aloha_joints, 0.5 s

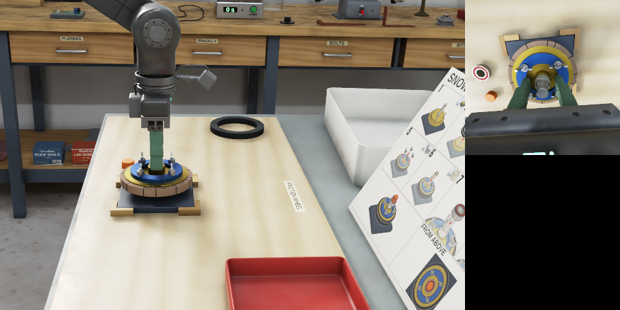R joints -8 33 91 0 56 7, 530 0 88, 0 0 -100, 2 -100 0, 41. Torso joints 436. Base. Camera 581 -1016 500, 7 93 -37, 100 -7 4
[-0.138, 0.578, 1.583, 0.000, 0.980, 0.117, 0.37, 0.436, 0.000, 0.000, 0.000]

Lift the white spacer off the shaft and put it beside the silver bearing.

[-0.138, 0.579, 1.584, 0.000, 0.978, 0.117, 0.01, 0.436, 0.000, 0.000, 0.000]
